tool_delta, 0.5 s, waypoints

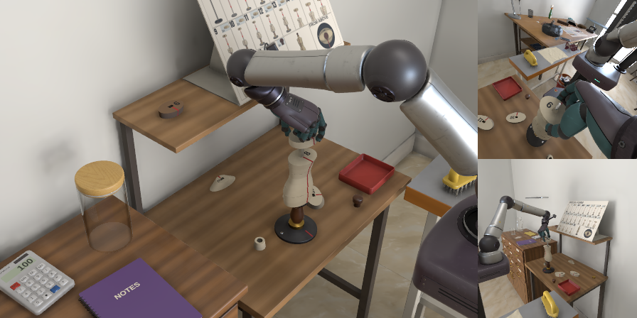R 146 771 1127, 11 95 29, 95 -1 -31, 37, tips 15 11 124, 15 80 125, 6 45 63, -10 42 56, -22 42 51. Base. Camera 1070, 0 60 80, 100 0 0

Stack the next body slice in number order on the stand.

R486499544500500500485t500512499i501487499m500500500r500500500l500500500 B500500500
